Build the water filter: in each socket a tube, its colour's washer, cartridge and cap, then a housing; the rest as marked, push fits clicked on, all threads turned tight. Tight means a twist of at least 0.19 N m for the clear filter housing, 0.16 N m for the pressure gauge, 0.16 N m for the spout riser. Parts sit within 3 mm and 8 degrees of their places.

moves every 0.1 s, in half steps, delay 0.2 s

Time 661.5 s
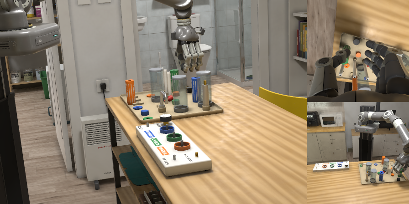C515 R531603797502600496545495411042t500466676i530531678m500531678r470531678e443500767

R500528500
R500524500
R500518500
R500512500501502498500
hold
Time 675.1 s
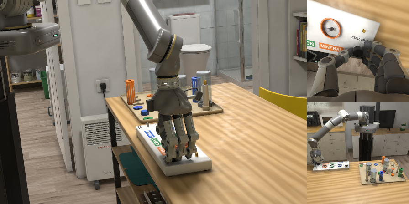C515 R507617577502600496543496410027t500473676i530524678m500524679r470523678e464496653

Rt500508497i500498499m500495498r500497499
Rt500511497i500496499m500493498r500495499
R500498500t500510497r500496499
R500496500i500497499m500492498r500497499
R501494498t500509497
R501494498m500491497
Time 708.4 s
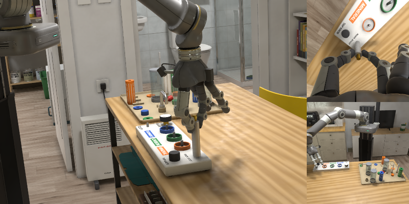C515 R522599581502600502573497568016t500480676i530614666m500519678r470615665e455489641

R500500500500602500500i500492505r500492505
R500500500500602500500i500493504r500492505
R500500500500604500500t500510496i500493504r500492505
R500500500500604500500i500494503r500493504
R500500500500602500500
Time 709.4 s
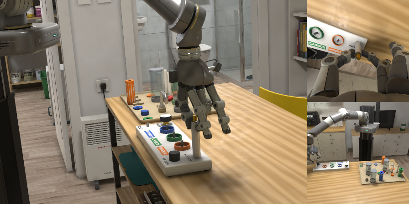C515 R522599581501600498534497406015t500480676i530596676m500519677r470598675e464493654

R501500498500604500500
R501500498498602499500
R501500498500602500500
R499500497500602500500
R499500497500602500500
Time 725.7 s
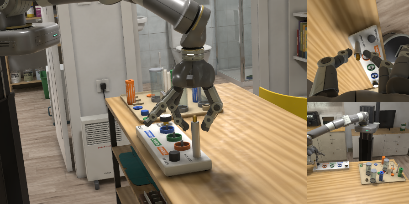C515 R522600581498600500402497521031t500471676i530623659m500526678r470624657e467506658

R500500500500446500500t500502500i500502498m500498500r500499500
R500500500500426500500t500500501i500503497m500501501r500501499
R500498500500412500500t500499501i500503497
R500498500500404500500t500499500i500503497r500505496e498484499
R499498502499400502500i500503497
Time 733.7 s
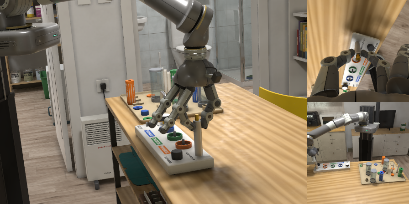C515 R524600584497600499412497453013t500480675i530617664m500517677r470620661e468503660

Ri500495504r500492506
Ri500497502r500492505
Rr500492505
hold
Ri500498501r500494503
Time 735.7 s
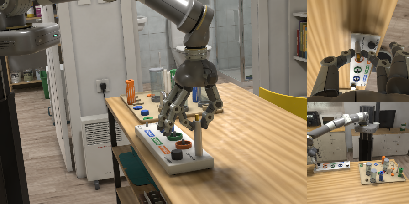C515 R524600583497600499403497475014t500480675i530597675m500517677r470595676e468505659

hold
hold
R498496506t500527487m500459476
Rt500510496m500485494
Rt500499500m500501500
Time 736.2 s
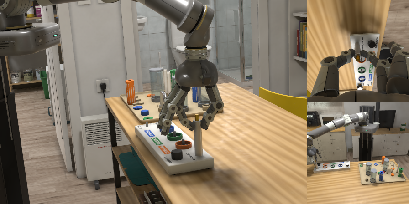C515 R524600583497600499401497485013t500480675i530595676m500516677r470595676e468505659

Rt500498500m500502500
Rt500497500m500503500
Rt500497499m500503499
Rt500494500i500514493m500506500r500515492
Ri500517491m500506500r500519489
Rt500497501i500517490m500504500r500523486
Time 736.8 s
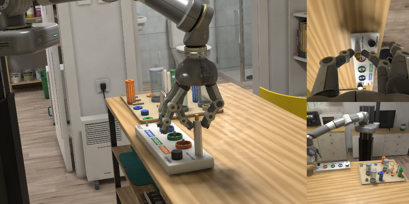C515 R524599584497600499401497485022t500476675i530595676m500521678r470595676e468504660

Ri500516489r500516489
Ri500513490r500511492
Ri500509493r500505495
hold
Ri500503497r500504496
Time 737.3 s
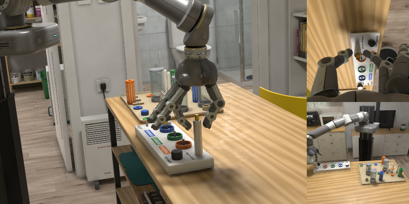C515 R524600584497600499401497485031t500472676i530622660m500526678r470622659e468505660

Rr500503497
Rr500503497
Rr500503497
R500500500r500503497
R500502500r500503497
Rr500503497
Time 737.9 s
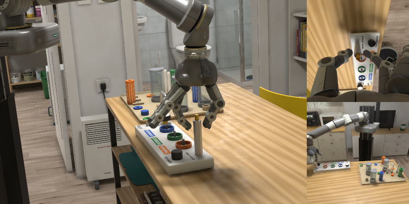C515 R524600584497600499401497485031t500472676i530625657m500526678r470618663e468505660

Rr500504497
hold
hold
R499480502r500505496
R500462507500498500500t500502500m500498500r500505495
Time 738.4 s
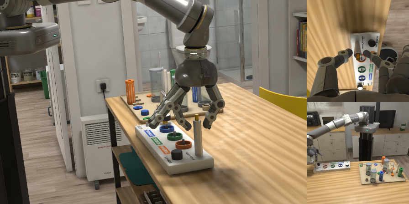C515 R524600584497600499401497485031t500472676i530625657m500526678r470620661e468505659

R497458534500494500500t500505498i500498502m500492498r500503497
R493466565500488500500t500501500i500501500m500498500r500503498
R493474598500482500500t500507498i500498502m500491497r500499501e519442603
R491482616499476502500t500499501i500500499m500502501r500500499
R489488622499472502500
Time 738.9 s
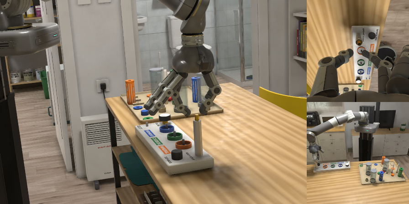C515 R523591597498600499403498476023t500475675i530625657m500521677r470625657e471492675

R488492624501470503500i500503497m500505502r500505496
R485496624501466503500i500503497r500503497
R487496625501464503500i500503497r500503497
R490496625501464503500i500503497r500504496
R489496622501462503500i500503497r500505496e473464585
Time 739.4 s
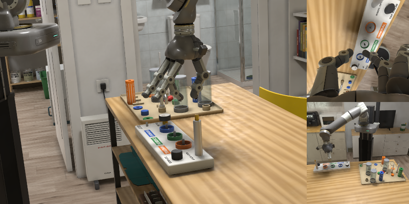C515 R519589631498600498415497448026t500474676i530620661m500524678r470620661e468476704

R488498624501460503500i500503497
R488498624501460503500i500503497r500504496
R488498624499458502500i500503497
R488496624499456502500i500503497r500501499
R488496624501456503500i500504496
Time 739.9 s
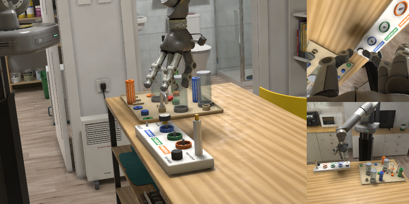C515 R516588665498600496441496420026t500474676i530617664m500524678r470624657e458465726

R489498622502458501500
R488498621500458500500i500506495
R489496622500456500500
R488496624499456502500e457486548
R489498622499456502500i500505496e458490546
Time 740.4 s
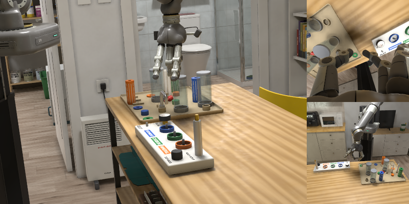C515 R513587699500600495479495402026t500474676i530617664m500524678r470625656e445457740

R488498621500456500500i500505496e458492542
R486496623502458501500i500505496
R488496624502460501500i500504496
R489498622500460500500i500503497
R488498621500462500500
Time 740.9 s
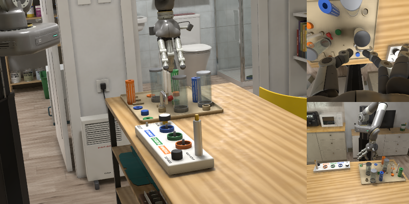C515 R510586734501600495520495402027t500474676i530623659m500524678r470625656e433455752

R488498624500464500500
R489498622500464500500
R488498621500466500500
R488500621500470500500e476524537
R488504621502472501500e480530537
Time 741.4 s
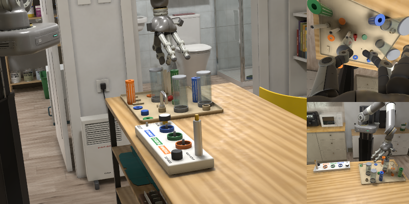C515 R507586768503600494553493416027t500474676i530625657m500524678r470625656e425458761

R489508615503476499500
R492512603501480498500
R492516574501486498500
R495516544503490499500
R500512519
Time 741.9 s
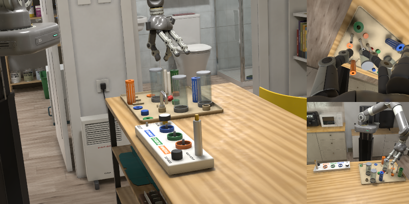C515 R504588797504600495570493429027t500474676i530625657m500524678r470625656e422467770

R501510503
R499506497500500500500
hold
R500500500
R500500500
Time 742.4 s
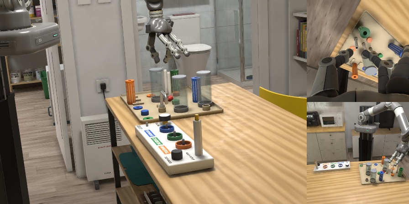C515 R503591799504600495572494430027t500474676i530625657m500524678r470625656e423469771

R500502500
R500518500
R499534502
R499544502
R500546500
R501536498
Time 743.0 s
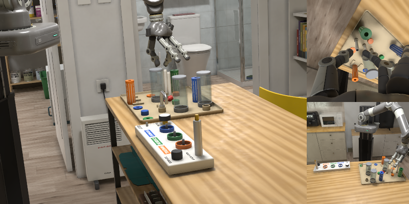C515 R503597800504600495572494430027t500474676i530625657m500524678r470625656e424473772

R500524500
R499512502
hold
hold
Rt500504500m500496500
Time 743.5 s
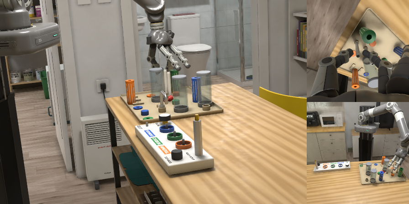C515 R503603800504600495572494430027t500474676i530625657m500524678r470625656e426477773

Rt500505500
Rt500505500m500495500
Rt500505500m500495500
Rt500505500m500495500
Rt500505500m500495500
Rt500505500m500495500
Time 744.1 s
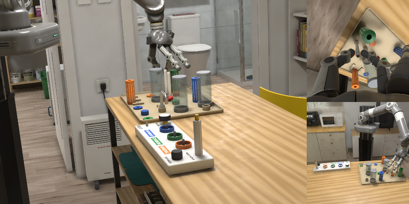C515 R503603800505600496572494430013t500481676i530625657m500517678r470625656e426477773

Rt500501499m500498499
Rt500503498i500497503m500493497r500496503
Rt500507497i500493506m500488495r500493506
Rt500508497i500493506m500487495r500493506
Rt500508497i500492506r500492506
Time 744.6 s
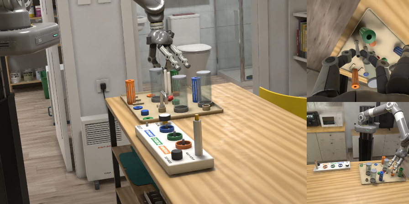C515 R503603800505600496572494430009t500483675i530622659m500515678r470622659e426476773

Rt500508497i500492506r500492506
Ri500492506r500492506
Ri500492505r500492505
R498496499i500492505r500492505
R498482499i500492505r500492505
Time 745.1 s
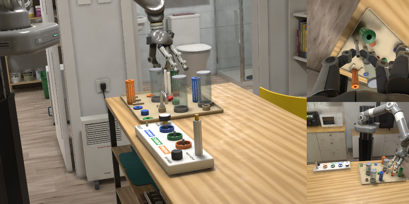C515 R503603800504600496572494430008t500483675i530610669m500514678r470610668e426477773

R501462498i500492505r500492505
R501442498i500494503r500493504
R499426494
R498406484
R500394471i500497501r500498501e474438474
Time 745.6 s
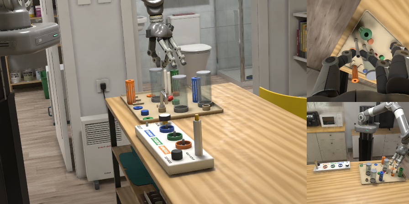C515 R503591799505600496572494431008t500483675i530599675m500514678r470599675e423469771

R501398448
R501410426i500496501
R500432405
R500454390
R500476383
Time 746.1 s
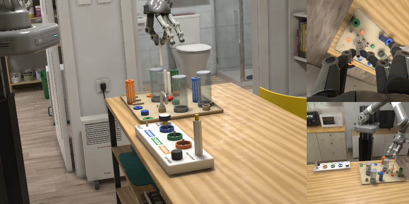C515 R503566783505600496572494430008t500483675i530594676m500514678r470597676e417450760

R501492379
R501504379e509472461
R500508380
R499510382
R501510381
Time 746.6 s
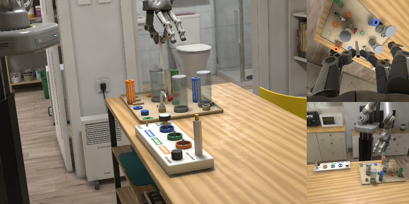C515 R503564750505600496572494431008t500483675i530594676m500514678r470597676e419439746

R501512379
R501512379
R500510380
R500510383498500499500e524496460
R499512382
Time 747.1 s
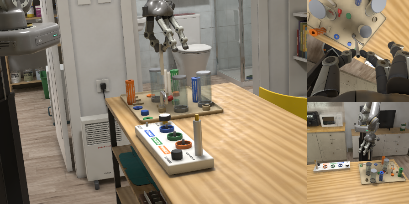C515 R504567717505600496572494431008t500483675i530594676m500514678r470597676e425435733

R500512380
R501510379
R500512380
R499514382
R500516383
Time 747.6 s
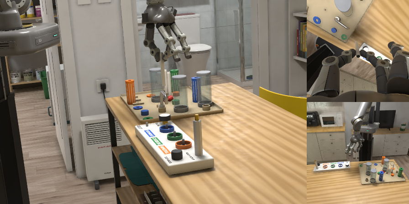C515 R504571683505600496572494431008t500483675i530594676m500514678r470597676e434436719

R500520383
R500526383e541524445
R500536395
R500542412
R500534442
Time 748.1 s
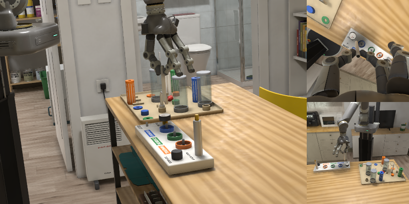C515 R503578652504600496572494431008t500483675i530594676m500514678r470597676e445442702

R499522473
R500514493
R500512500
R502512501
R500510500
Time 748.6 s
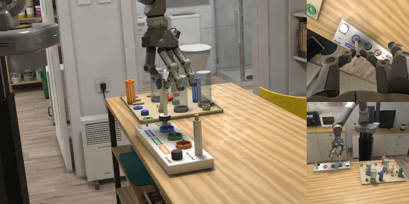C515 R503584643505600495572493431008t500483675i530594676m500514678r470597676e450446696

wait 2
R500500500
hold
R500502500
R499510502498500499500
R497522501
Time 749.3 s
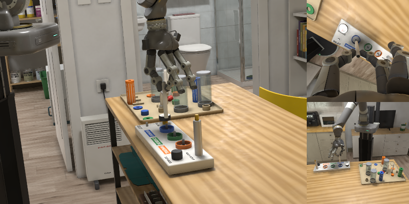C515 R504586643505600495572493431008t500483675i530594676m500514678r470597676e450447696

R497526501
R500524500
R500524500
R500526500
R500524500
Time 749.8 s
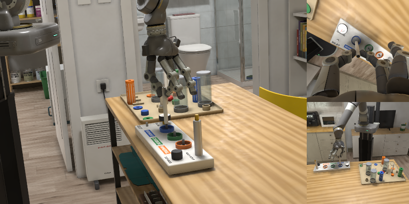C515 R503592644505600495572493431008t500483675i530594676m500514678r470597676e453450695

R500520500
R500510500
hold
hold
Rt500506498m500491497
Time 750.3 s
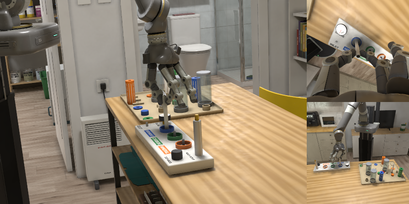C515 R503597644505600495572493431008t500483675i530594676m500514678r470597676e455452694

R500498500t500502499m500497499
Rt500499500m500501500
Rt500498500m500502500
Rt500497500m500503500
Rt500496500m500504500
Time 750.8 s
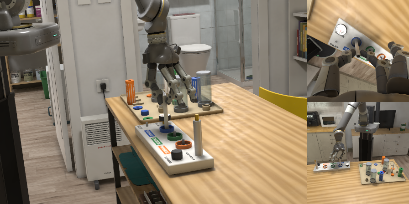C515 R503596644505600495572492431011t500482676i530594676m500516678r470597676e455452694

Rt500495500i500514493m500505500r500513492
Ri500517491m500504500r500517490
Rt500497500i500520488r500516490
R500486500i500514490r500515489
R499466502t500498500i500511492m500502500r500511491
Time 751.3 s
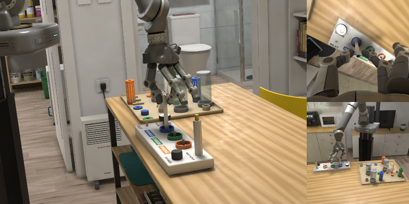C515 R503596644505600495572492431022t500477676i530610668m500522678r470612667e455452694

R500452522t500498500i500508494m500502500r500508493
R500448550r500504496
R502458580i500504497r500502498
R503472605e469478573
R501484615e473486578
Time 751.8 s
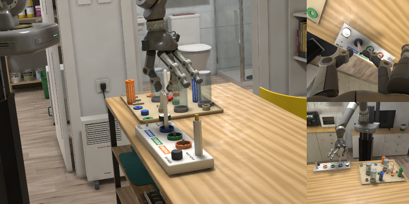C515 R504585654506600495572492431026t500474676i530623658m500524678r470624657e448444702

R502492621
R503498619r500501500
R501504618
R503504619
R502504621
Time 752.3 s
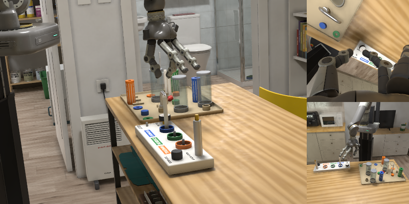C515 R504583687506600494571492430026t500474676i530625657m500524678r470625656e440442722

R502504621502498501500
R503504619
R501504618e477516561
R501504618e476520563
R502504621e477522557
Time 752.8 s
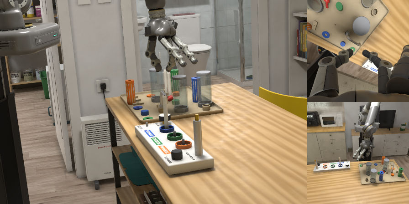C515 R505584720505600495572493431026t500474676i530625657m500524678r470625657e433445739

R503506619e478524552
R503506619e479528551
R501504618502498501500e480530552
R503504619
R503508619
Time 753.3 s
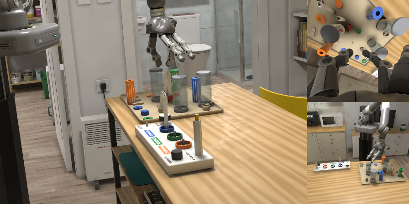C515 R505585753504600495572493431026t500474676i530625657m500524678r470625657e427452755

R503512612
R501514604
R501514579
R499514552
R500512526503500499500
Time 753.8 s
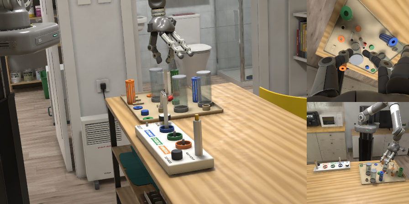C515 R506588782504600494572493431026t500474676i530625657m500524678r470625657e424463766

R502510508
hold
R501502498
hold
hold
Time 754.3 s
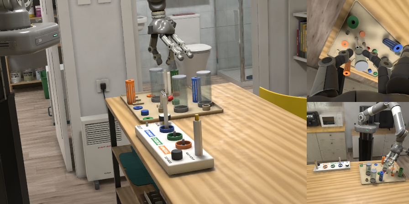C515 R506591786504600496572494431026t500474676i530625657m500524678r470625657e424465768

R501518498
R504536501
R503546502
R501546503
R498536499
R501522498
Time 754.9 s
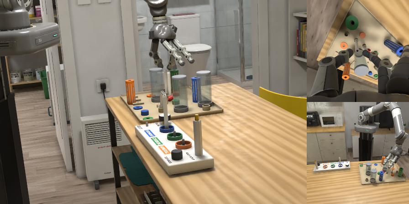C515 R506599786504600495573494431026t500474676i530625657m500524678r470625657e427471769

R501512498
hold
hold
Rt500504500m500496500
Rt500505500m500495500
